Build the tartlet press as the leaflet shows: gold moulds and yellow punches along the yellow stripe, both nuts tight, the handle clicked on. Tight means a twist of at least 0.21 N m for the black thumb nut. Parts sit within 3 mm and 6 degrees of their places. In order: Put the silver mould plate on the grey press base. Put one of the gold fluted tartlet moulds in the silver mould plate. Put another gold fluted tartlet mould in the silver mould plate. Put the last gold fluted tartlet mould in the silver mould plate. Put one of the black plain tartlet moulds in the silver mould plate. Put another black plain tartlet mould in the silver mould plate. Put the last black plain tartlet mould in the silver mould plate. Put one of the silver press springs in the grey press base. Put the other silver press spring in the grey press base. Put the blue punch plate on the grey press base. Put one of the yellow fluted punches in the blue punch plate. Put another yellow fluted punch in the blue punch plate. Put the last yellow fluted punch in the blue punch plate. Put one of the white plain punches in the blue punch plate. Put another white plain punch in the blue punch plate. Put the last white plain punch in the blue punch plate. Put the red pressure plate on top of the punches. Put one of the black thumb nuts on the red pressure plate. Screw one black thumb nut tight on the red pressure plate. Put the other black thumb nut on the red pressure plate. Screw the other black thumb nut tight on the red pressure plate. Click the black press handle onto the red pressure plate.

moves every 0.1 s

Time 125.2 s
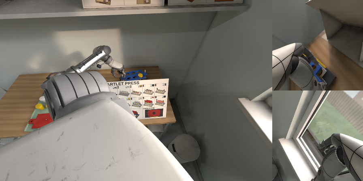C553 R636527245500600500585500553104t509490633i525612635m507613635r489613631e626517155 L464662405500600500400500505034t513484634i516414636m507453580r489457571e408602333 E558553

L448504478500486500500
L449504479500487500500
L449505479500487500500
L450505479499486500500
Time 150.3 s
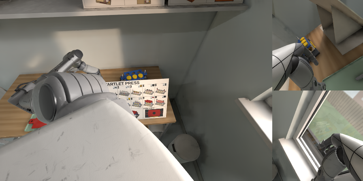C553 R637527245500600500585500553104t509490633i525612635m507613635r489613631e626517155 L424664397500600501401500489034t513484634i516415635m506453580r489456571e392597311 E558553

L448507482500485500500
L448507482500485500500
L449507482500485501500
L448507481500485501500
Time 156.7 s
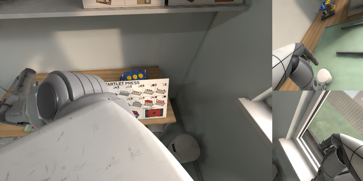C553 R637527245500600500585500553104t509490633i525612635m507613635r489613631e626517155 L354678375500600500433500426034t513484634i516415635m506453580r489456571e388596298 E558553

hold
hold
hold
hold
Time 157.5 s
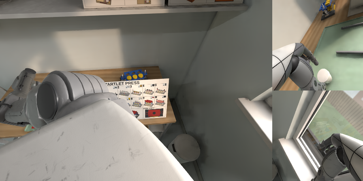C553 R637527245500600500585500553104t509490633i525612635m507613635r489613631e626517155 L354678375500600500433500426034t513484634i516415635m506453580r489456571e388596298 E558553

hold
hold
hold
hold
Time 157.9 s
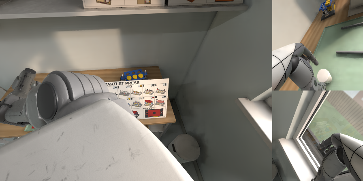C553 R637527245500600500585500553104t509490633i525612635m507613635r489613631e626517155 L354678375500600500433500426034t513484634i516415635m506453580r489456571e388596298 E558553

hold
hold
hold
L500505499
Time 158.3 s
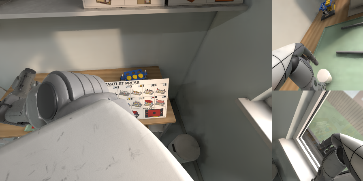C553 R637527245500600500585500553104t509490633i525612635m507613635r489613631e626517155 L354678375500600500433500426034t513484634i516415635m506453580r489456571e388596298 E558553

L500511499501499500500t500499500i500502500
L499513499t501496500i500505500
L499512499t501492500i500508500
L500507499t502490500i500510500
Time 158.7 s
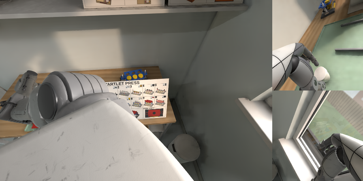C553 R637527245500600500585500553104t509490633i525612635m507613635r489613631e626517155 L354683375500600501434500425028t514480634i517419635m506453580r489456571e390598301 E558553

Lt502491500i500505500
Lt500503500
Lt499499500i500505499
Lt500493499i501511498m500500497r500500497
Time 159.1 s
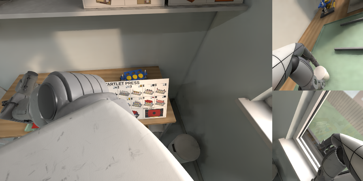C553 R637527245500600500585500553104t509490633i525612635m507613635r489613631e626517155 L354684374500600500434500425023t514478634i517424635m506453580r489456571e390599302 E558553

Lt501486498i502514497
Lt501487497m500500496r500500497
Lt501485497i501514497m500500497r500500497
Lt501485497m500500497r500500497
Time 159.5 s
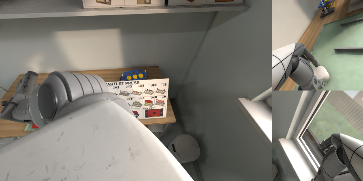C553 R637527245500600500585500553104t509490633i525612635m507613635r489613631e626517155 L354684374500600500434500425021t514476634i517425635m507453575r489456567e390599301 E558553

Lt501486497m500500497r500500497
Lt501486497m500500497r500499497
Lt501485497m500500497r500499497
Lt501486497i502515496m500500497r500499497
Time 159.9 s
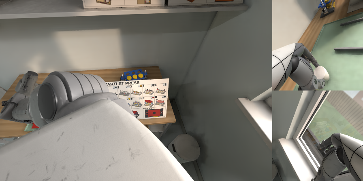C553 R637527245500600500585500553104t509490633i525612635m507613635r489613631e626517155 L354684374500600500434500425021t514476634i516425635m507453572r489455563e390599301 E558553

Lt501486497m500500497
L502496500t501486497m500499498r500499498
L508486503500501500500t501485497m500499498r500498499
L518479507500503500500t501485497m500499499
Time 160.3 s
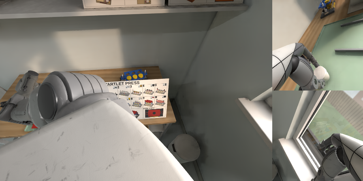C553 R637527245500600500585500553104t509490633i525612635m507613635r489613631e627517155 L355682375500600500433500426021t514476634i516426635m507452568r489454560e389598299 E558553

L533480512500504500500t501485497
L545484516500505500500t501485497e497499485
L550486519500506499500t501485497e499499492
L551487519500507499500t501485497e500500498
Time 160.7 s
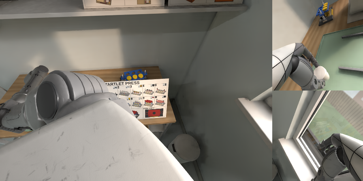C553 R637527245500600500585500553104t509490633i525612635m507613635r489613631e626517156 L372675382499600500428499430022t514476634i516426635m507452568r489453560e388598293 E558553

L550487520501506499500t501485497e501502502
L549487520501506499500t501485497
L549487519500506499500t501485497
L549486519500506499500t501485497
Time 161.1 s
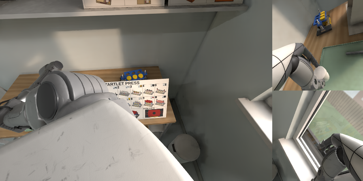C553 R637527245500600500585500553104t509490633i525612635m507613635r489613631e626517155 L393670390499600500422499437022t514476634i516426635m507452568r489453560e388598295 E558553

L550486519501506499500t501485497
L550486519501506499500t500485497i502514497
L549487519500506499500t500485497
L549487519500506500500t500485497
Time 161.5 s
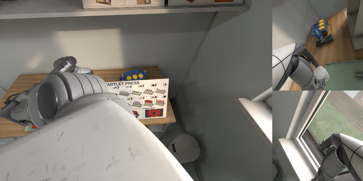C553 R637527245500600500585500553104t509490633i525612635m507613635r489613631e626517155 L414664399500600500417500444022t514476634i517426635m507452568r489453560e390599302 E558553

L549486519500506500500t500485497
L550485519500506499500t500485497
L549486519500506499500t500485497
L549486519501506500500t500485497
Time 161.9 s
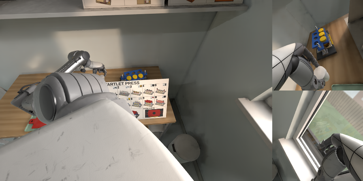C553 R637527245500600500585500553104t509490633i525612635m507613635r489613631e626517155 L433660406500600500413499451022t514476634i517426635m507452568r489453560e394599313 E558553

L549486519501506500500t500485497
L550486518500507499500t500485497
L549486519500507499500t500485497
L549486519501506500500t500485497
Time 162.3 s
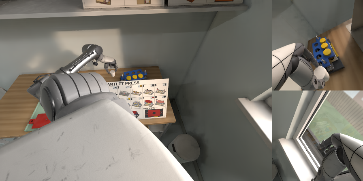C553 R636527245500600500585500553104t509490633i525612635m507613635r489613631e626517155 L456654416500600500408500461022t514476634i517426635m507452568r489453560e402599327 E558553

L549486519501506500500t500485497
L549486519500506499500t500485497
L549485519500506499500t500485497
L550486518501506500500t500485497
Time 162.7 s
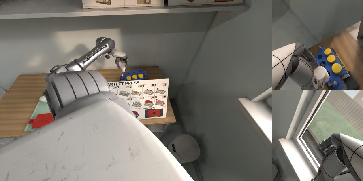C553 R636527245500600500585500553104t509490633i525612635m507613635r489613631e626517155 L475650423500600500405500468022t514476634i517426635m507452568r489453560e413598342 E558553

L550488518501506500500t500485497
L549493518501505499500t500485497
L547504518501505499500t500485497
L541519516501505500500t500485497
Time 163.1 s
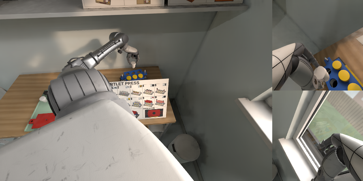C553 R636527245500600500585500553104t509490633i525612635m507613635r489613631e626517154 L495646432500600500403500476022t514476634i517426635m507452568r489453560e429598354 E558553

L529534511501504500500t500485497
L516541505t500485497
L506539500t500485497
L501532498t500491498i501509498
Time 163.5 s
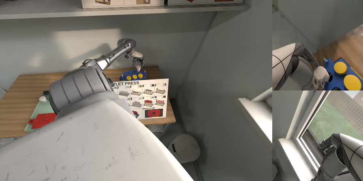C553 R636527245500600500585500553104t509490633i525612635m507613635r489613631e625517154 L506663436500600500402500480021t514476634i517426635m507452568r489453560e441603357 E558553

L499527497t500499500i500502500
L499520498t500501500i500499500
L499512498
L499504499t500501500i500499500
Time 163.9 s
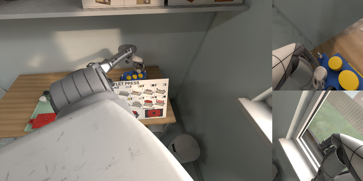C553 R636527245500600500585500553104t509490633i525612635m507613635r489613631e625517154 L507672436500600500402500480024t514478634i516424636m507452568r489453560e444607356 E558553

hold
Lt499504500i500496500
Lt499507500i500492500m500501505r500502504
Li500492500m500501506r500501505
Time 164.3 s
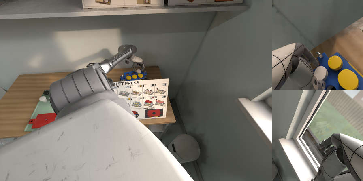C553 R636527245500600500585500553104t509490633i525612635m507613635r489613631e626517154 L506672436500600501402500480030t513482634i516419636m507452569r489454561e445607356 E558553

Lt500502500m500500506r500501506
Lm500500507r500501506
L500498498
L500498497m500500504r500501503
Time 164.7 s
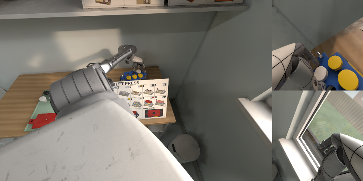C553 R636527245500600500585500553104t509490633i525612635m507613635r489613631e625517154 L506672436500600501402500480034t513484634i516414636m507453577r489455569e444607356 E558553

Lm500500502r500501502
hold
hold
L499487499
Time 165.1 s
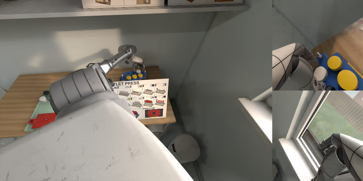C553 R636527245500600500585500553104t509490633i525612635m507613635r489613631e625517154 L506672436500600501402500480034t513484634i516414636m507453580r489457571e444607356 E558553

L496476497
L483468492500497500500
L467469486500494500500
L455479482500491500500
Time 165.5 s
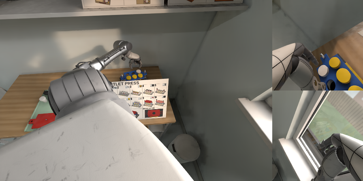C553 R636527245500600500585500553104t509490633i525612635m507613635r489613631e625517154 L497660432499600501403500474034t513484634i516414636m507453580r489457571e433603353 E558553

L448490480499490499500
L446499479499489499500
L446503479499489500500
L446504479499489500500e467502464
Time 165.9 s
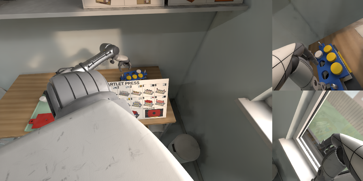C553 R636527245500600500585500553104t509490633i525612635m507613635r489613631e626517155 L475660424500600501409500460034t513484634i516414636m507453580r489457571e415602340 E558553

L445504478500489500500
L445504478500489500500
L445504478500489500500
L445504479499489500500
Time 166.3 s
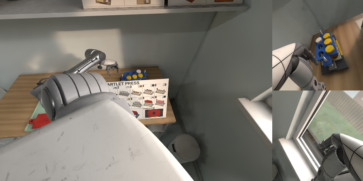C553 R636527245500600500585500553104t509490633i525612635m507613635r489613631e626517155 L453662416500600501416501445034t513484634i516414636m507453580r489457571e402603324 E558553

L445505479499489501500
L446504479500489501500
L447504479500489500500
L446504478500489500500
